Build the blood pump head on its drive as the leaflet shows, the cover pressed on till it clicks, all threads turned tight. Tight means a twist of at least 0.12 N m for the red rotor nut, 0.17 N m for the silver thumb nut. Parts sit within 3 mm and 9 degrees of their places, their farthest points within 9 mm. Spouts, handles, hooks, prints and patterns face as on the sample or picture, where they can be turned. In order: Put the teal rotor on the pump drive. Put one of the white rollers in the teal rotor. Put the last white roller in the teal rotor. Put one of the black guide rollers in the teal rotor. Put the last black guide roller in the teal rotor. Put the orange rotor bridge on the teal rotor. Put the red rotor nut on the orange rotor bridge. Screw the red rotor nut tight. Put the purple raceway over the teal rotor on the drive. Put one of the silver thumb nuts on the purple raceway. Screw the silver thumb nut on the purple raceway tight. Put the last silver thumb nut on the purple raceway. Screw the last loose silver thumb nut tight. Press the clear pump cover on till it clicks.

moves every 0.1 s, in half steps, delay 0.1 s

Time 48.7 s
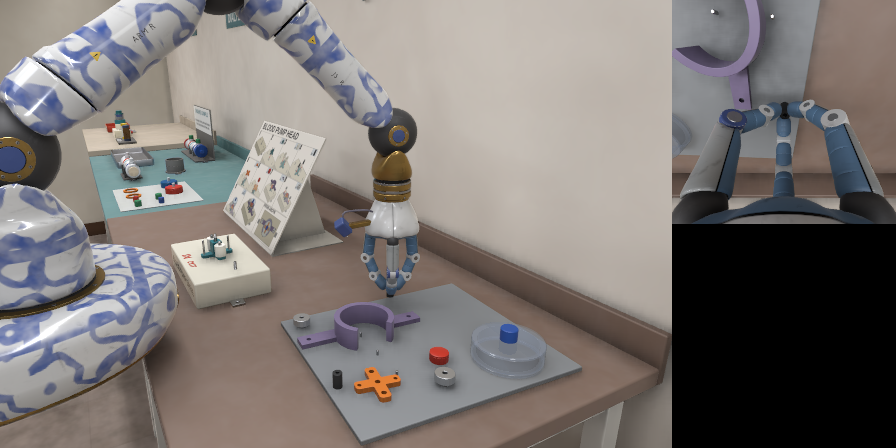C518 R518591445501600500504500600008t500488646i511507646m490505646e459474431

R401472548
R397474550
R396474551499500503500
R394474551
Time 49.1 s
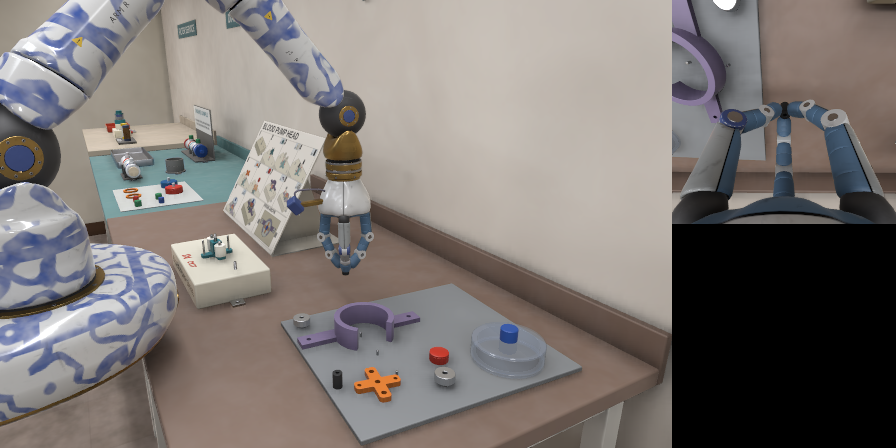C518 R499585454501600500504500600008t500488646i511507646m490505646e445464434

R397476550e428472509
R396474551
R396474551
R396474551
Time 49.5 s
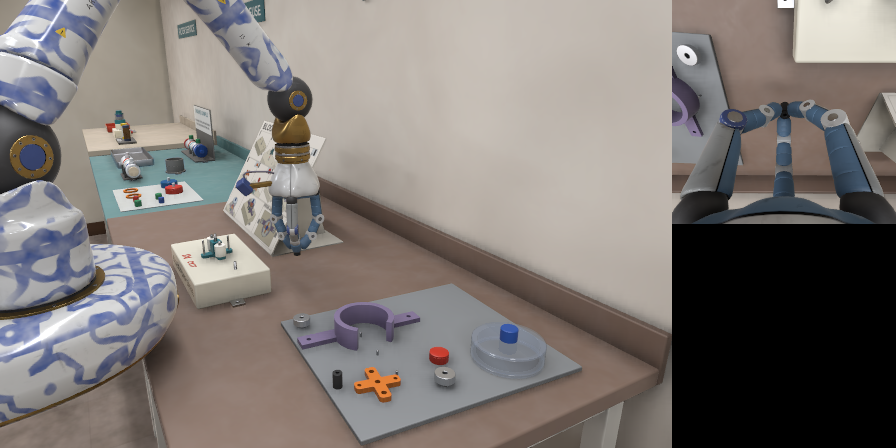C518 R477580465501600500504500600008t500488646i511507646m490505646e429458435

R396476551
R400476550
R406480545
R429494533
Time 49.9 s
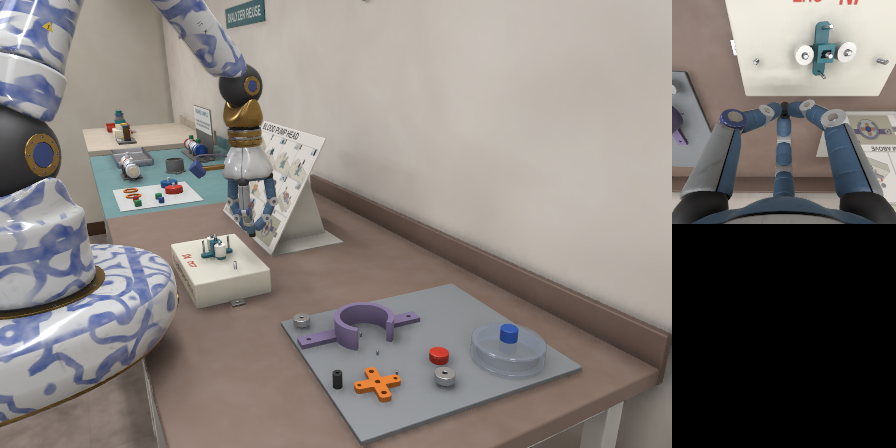C518 R455575476501600500504500600008t500488646i511507646m490505646e417453434

R455508522
R479510511
hold
R500500500
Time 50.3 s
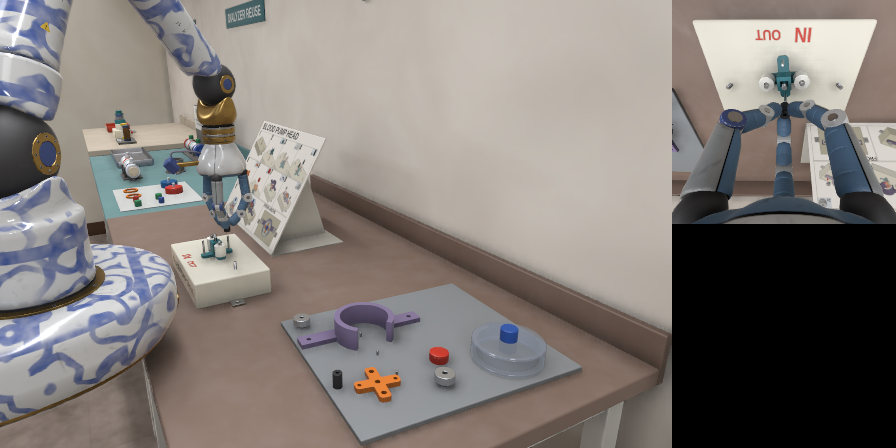C518 R444575481500600500504500600008t500488646i511507646m490505646e412453435

hold
hold
R502504499
R502508499
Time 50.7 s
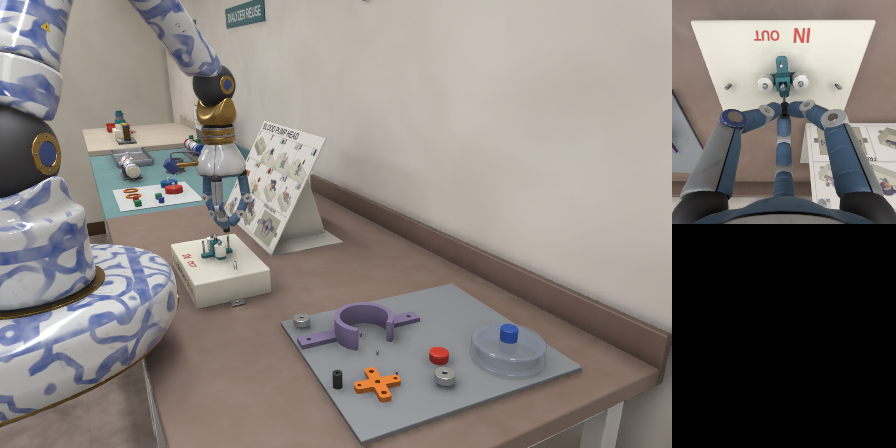C518 R444575481500600500504500600008t500488646i511507646m490505646e412453435

R500508500
R500506500i493495496m507498497
R502506499
R503506501
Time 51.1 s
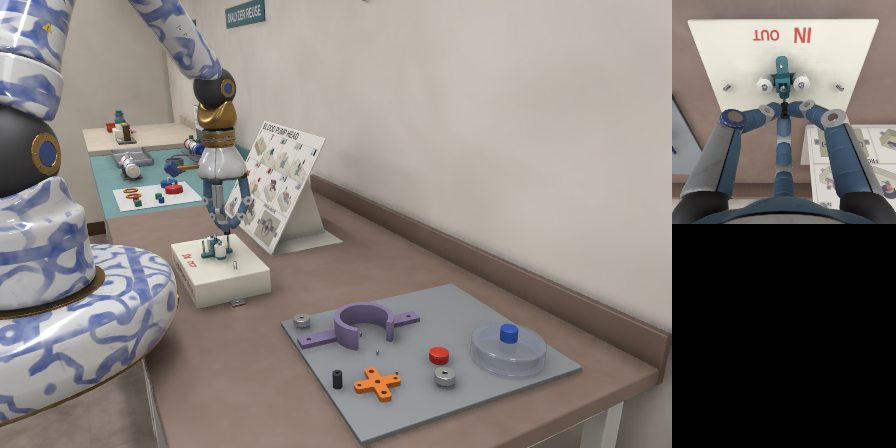C518 R444576481500600500504500600008t500488646i512506646m490506646e413454436

R503504501
R500504500
R500504500
R500504500
